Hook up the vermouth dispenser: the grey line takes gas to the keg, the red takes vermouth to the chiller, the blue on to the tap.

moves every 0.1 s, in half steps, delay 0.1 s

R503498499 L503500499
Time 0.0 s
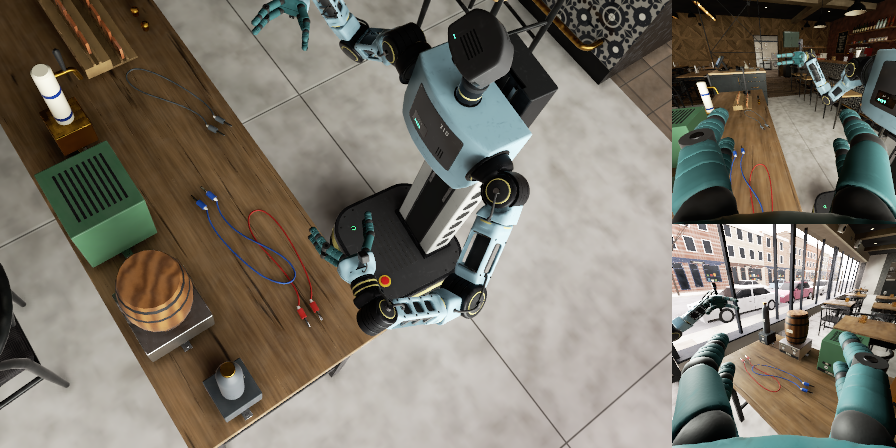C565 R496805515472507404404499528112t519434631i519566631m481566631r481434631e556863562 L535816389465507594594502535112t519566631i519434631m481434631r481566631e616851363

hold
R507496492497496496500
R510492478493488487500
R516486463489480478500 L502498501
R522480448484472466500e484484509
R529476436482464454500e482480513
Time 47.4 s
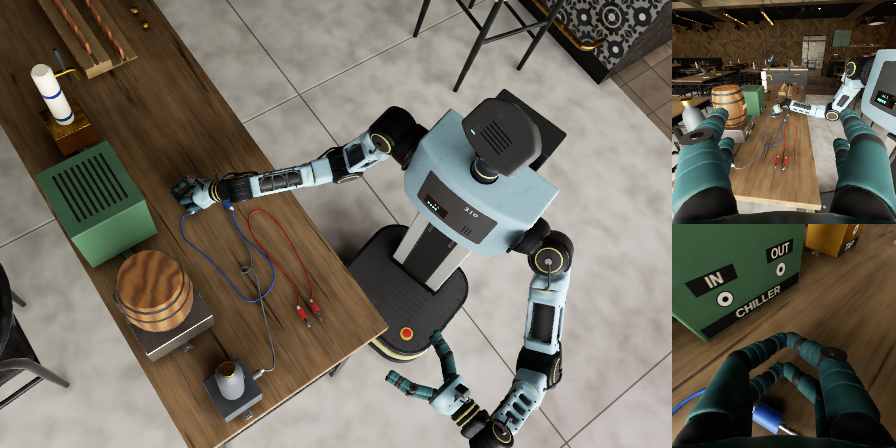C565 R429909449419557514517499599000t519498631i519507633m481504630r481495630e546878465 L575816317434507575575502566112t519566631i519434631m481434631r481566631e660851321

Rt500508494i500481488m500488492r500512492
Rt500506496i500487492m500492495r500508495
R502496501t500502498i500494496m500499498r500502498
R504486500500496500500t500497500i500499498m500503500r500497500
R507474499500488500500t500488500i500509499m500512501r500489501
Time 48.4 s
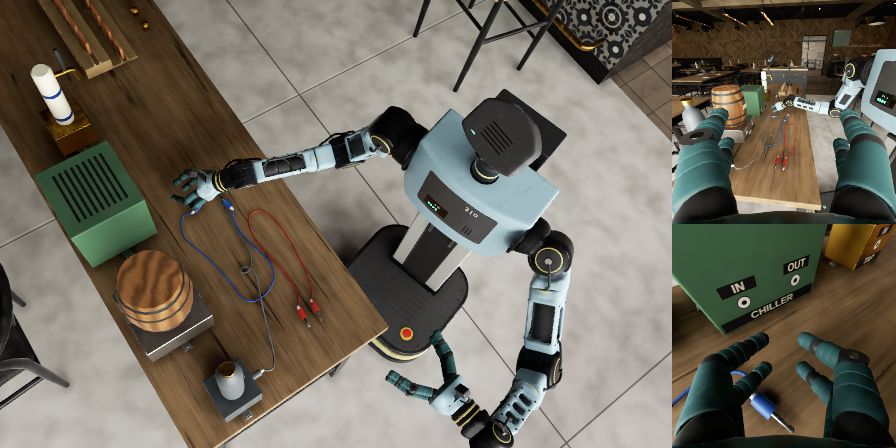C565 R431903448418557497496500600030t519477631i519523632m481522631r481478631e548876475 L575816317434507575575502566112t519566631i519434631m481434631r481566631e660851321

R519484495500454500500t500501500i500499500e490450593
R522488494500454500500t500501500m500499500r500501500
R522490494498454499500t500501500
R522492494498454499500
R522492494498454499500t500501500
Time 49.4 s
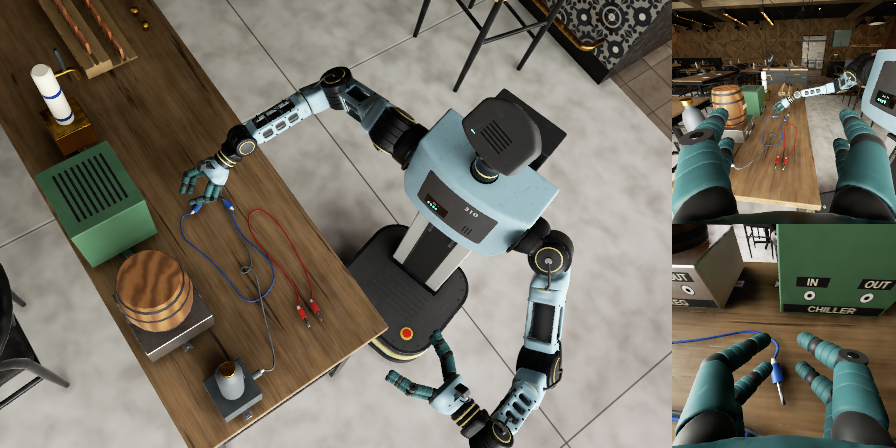C565 R439900444439558446433500574026t519479631i519521631m481521631r481479631e539847507 L575816317434507575575502566112t519566631i519434631m481434631r481566631e660851321

R510498494497464501500e494520483
R510500494498472499500
R507504495500480500500
hold
hold
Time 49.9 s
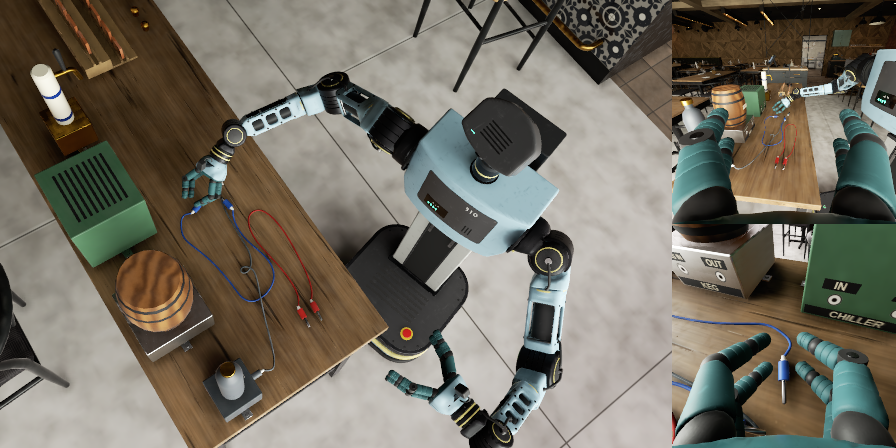C565 R441900443453557433418500558026t519479631i519521631m481521631r481479631e537849505 L575816317434507575575502566112t519566631i519434631m481434631r481566631e660851321

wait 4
R503498499
hold
hold
hold
R499510493
R495524488
R495538488
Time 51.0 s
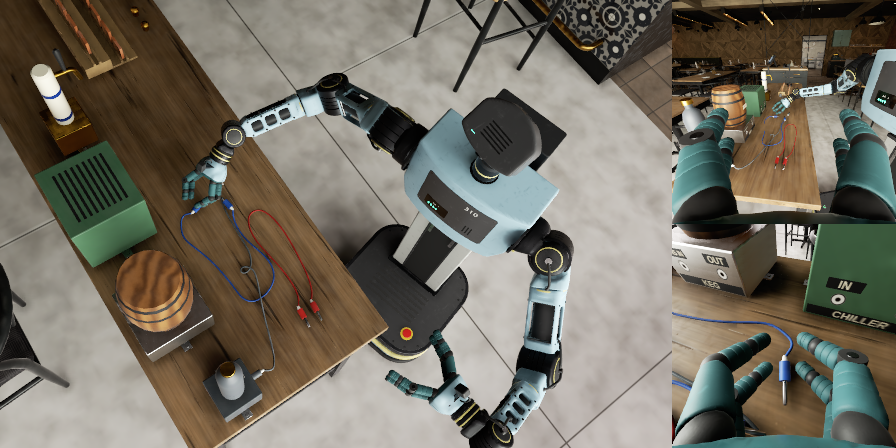C565 R441902442453558433418500557026t519479631i519521631m481521631r481479631e537849504 L575816317434507575575502566112t519566631i519434631m481434631r481566631e660851321

R498544492
R502538497
R503528499
R503514502499500502500
hold
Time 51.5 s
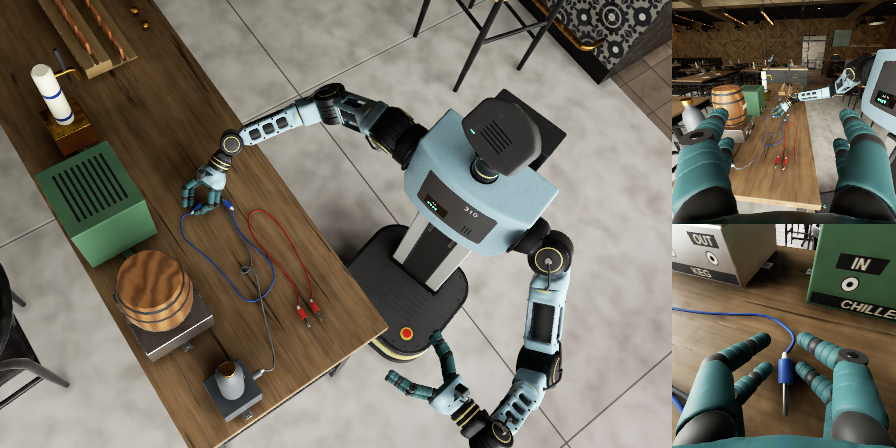C565 R440910440454557433418500557026t519479631i519521631m481521631r481479631e535854499 L575816317434507575575502566112t519566631i519434631m481434631r481566631e660851321

hold
R503498499500500500500
hold
Rt500505500i500494500m500495500r500504500
R502498501
Ri500494499m500495500r500504500
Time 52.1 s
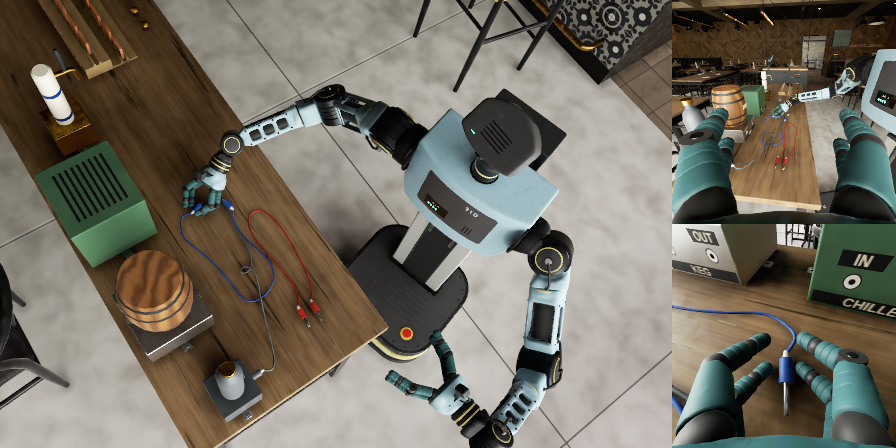C565 R440910440453557432418500557025t519480631i519520631m481520631r481480631e536855499 L575816317434507575575502566112t519566631i519434631m481434631r481566631e660851321

Rt500505500i500494499m500495500r500504500
Rt500505500i500494500m500495500r500504500
Rm500495500r500504500
Rt500505500i500496500m500500499r500499500
Rt500505500i500495500m500501500r500499500
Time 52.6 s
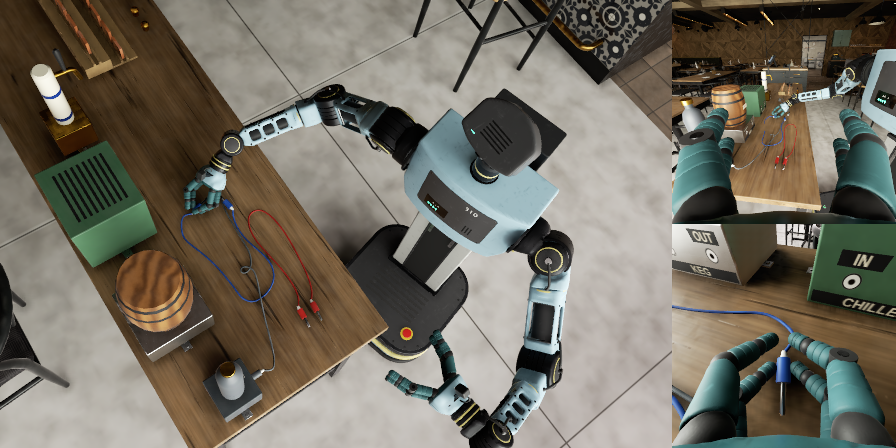C565 R440910440453557432418500557008t519488631i519512631m481515632r481484631e536855499 L575816317434507575575502566112t519566631i519434631m481434631r481566631e660851321

Rt500505500i500495500
Rt500505500i500495500
Rt500503499i500495498m500494498r500506498
Rt500512494i500481490m500478491r500522491
Rt500516491i500475485m500473487r500527487
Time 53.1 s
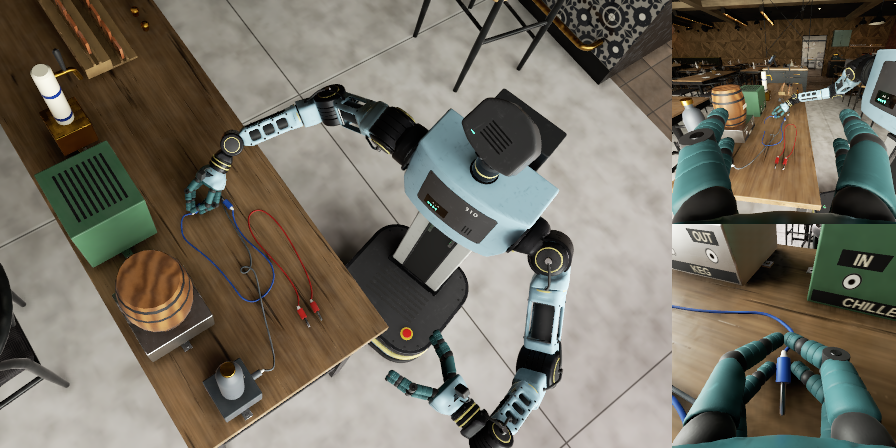C565 R440910440453557432418500557000t519493631i519507632m481515631r481484631e536855499 L575816317434507575575502566112t519566631i519434631m481434631r481566631e660851321

Rt500509495i500485492m500484493r500516493
Rt500501499i500496498m500494498r500506498
Ri500497498m500495498r500505498
Rt500501499i500498498
Rm500494498r500506498
R499498502
R493492508500504500500t500499500i500499499r500506499
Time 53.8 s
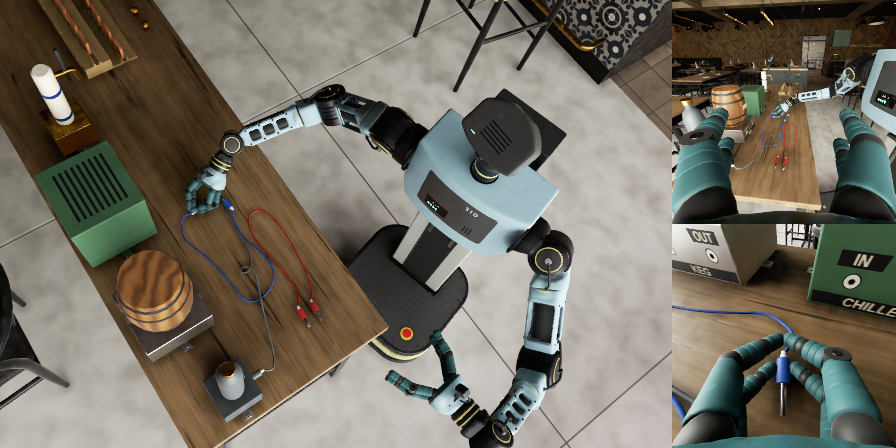C565 R440910440453557432418500557000t519493630i519506630m481514631r481485631e536855499 L575816317434507575575502566112t519566631i519434631m481434631r481566631e660851321

R486486517500510500500t500497501i500503501m500496500r500505500
R482484524502522501500t500495501i500505501
R480486528502534501500
R482488529502542501500m500495499r500506499e491450534
R485490526500544500500t500500501i500501500m500494498r500507498e479434534
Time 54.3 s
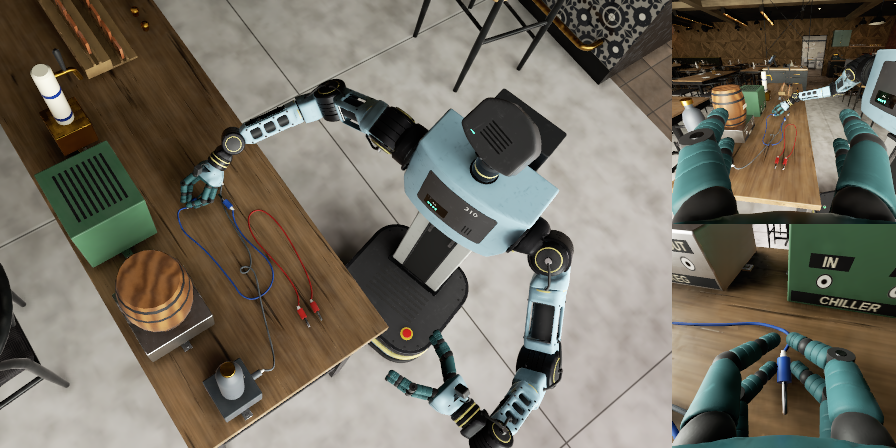C565 R436908445444558441427500568006t519489631i519511631m481515632r481485632e536852501 L575816317434507575575502566112t519566631i519434631m481434631r481566631e660851321

R490492522500542500500t500501500m500493498r500508498e491462520
R492492518497540501500m500492497r500508498
R487492523497542501500i500499500m500491497r500509498
R486494529499546502500m500490497r500509497
R486496533502546501500m500489496r500510497
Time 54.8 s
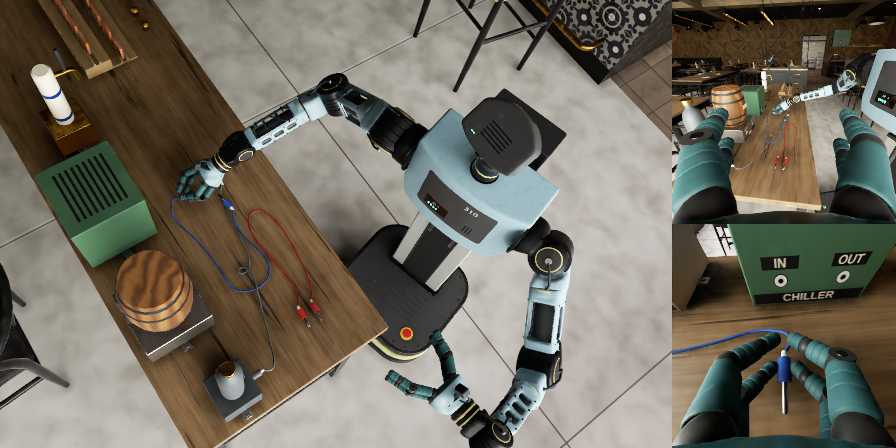C565 R433907450428558461452501588005t519489631i519511631m481515633r481486633e537850504 L575816317434507575575502566112t519566631i519434631m481434631r481566631e660851321

R486498533502548501500r500510496
R486498533502548501500m500488495r500511496
R488498534500548500500m500487495r500512495e522560428
R490498535500546500500e514548430
R489500537500546500500m500486495r500513495e506542430
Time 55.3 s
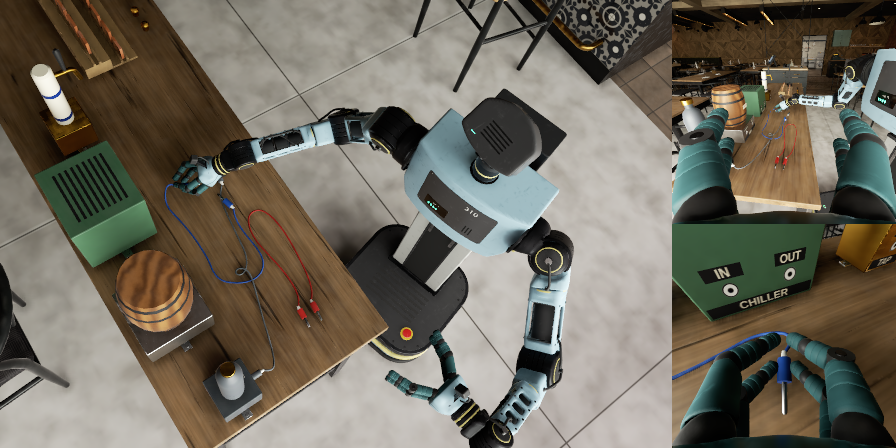C565 R429906458419557488485500599005t519489631i519510631m481514632r481486632e546868490 L575816317434507575575502566112t519566631i519434631m481434631r481566631e660851321

R489500537500546500500m500485494r500513494e499536427
R490500535502548501500r500514494e495530426
R491500536502548501500m500484493
R492502535502548501500r500515494
R494502536500546500500m500483492r500516493
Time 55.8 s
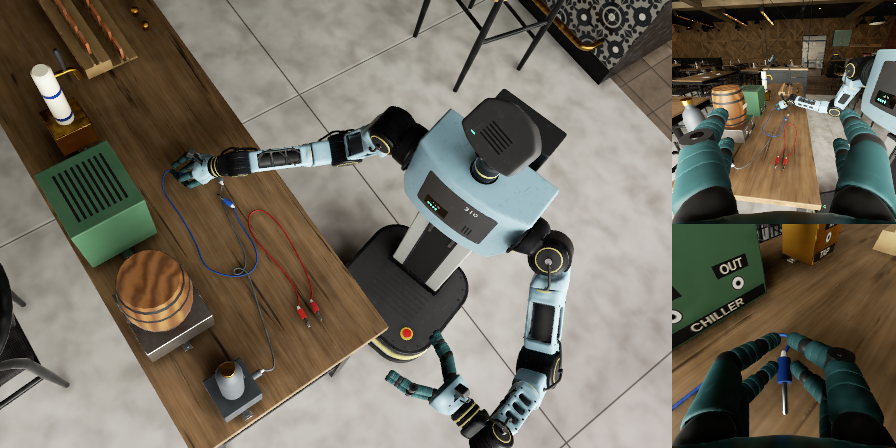C565 R427906467419557516520500598005t519489631i519510631m481514632r481486632e546875476 L575816317434507575575502566112t519566631i519434631m481434631r481566631e660851321

R495502534501546498500m500483492
R495504534501546498500m500482492r500517493
R496504532501546498500r500518492
R495504534500546500500m500481492
R497506535500546500500m500481491r500519491
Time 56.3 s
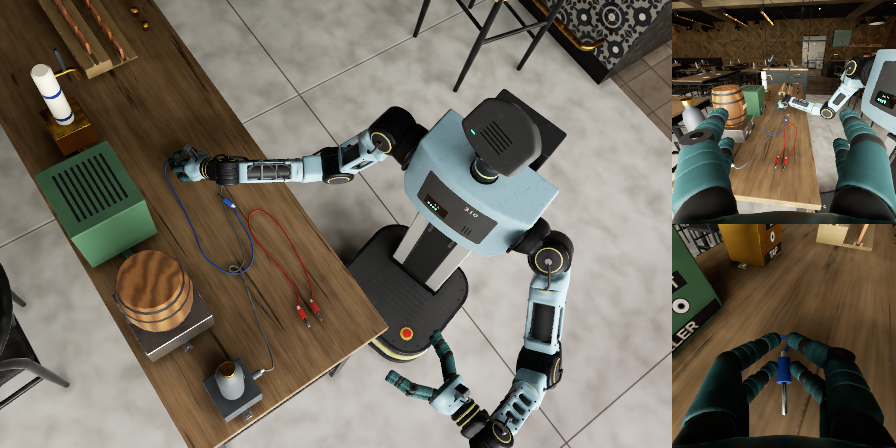C565 R425907476430557543552500585005t519489631i519510631m481513632r481486632e541876463 L575816317434507575575502566112t519566631i519434631m481434631r481566631e660851321

R498508537500542500500m500480491
R499510538501534498500r500520491
R501510535501522498500m500479491
R502512529m500478490r500521490
R504510518
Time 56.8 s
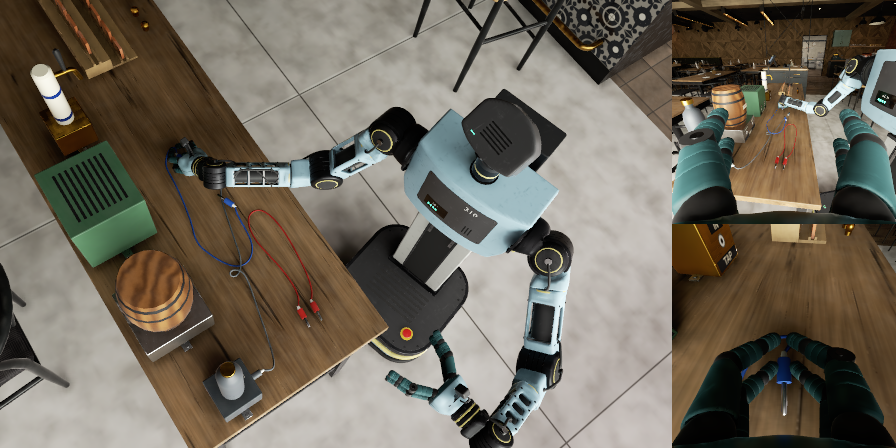C565 R425909484443557559572500569005t519489631i519510631m481513632r481486632e533872457 L575816317434507575575502566112t519566631i519434631m481434631r481566631e660851321

Rr500522490
Rm500477489r500522489
Rr500523489
Rm500476489
Rt500496500i500504500m500480489r500520489
Rt500490500i500511500m500487491r500513491
Rm500488491r500511491
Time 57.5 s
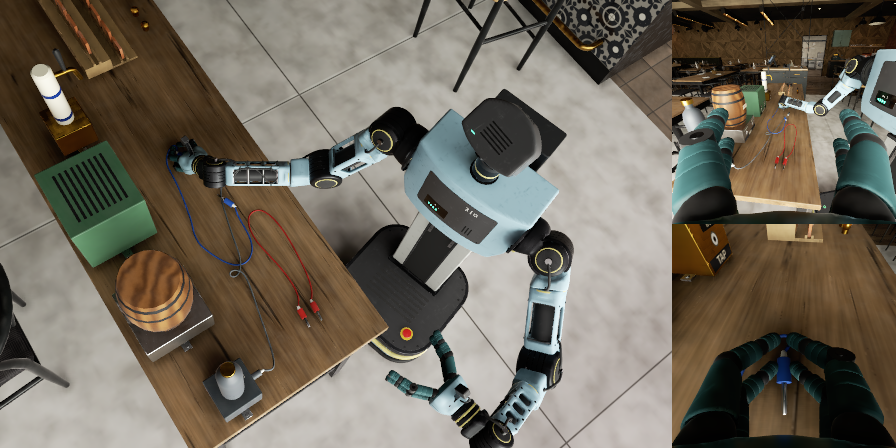C565 R425910485444557560573500569006t519489631i519511631m481513632r481486632e532872457 L575816317434507575575502566112t519566631i519434631m481434631r481566631e660851321

Rm500490492r500510492
Rm500491493r500509493
Rt500499500m500493495r500508495
Rm500494497r500507496
Rm500495498r500506498
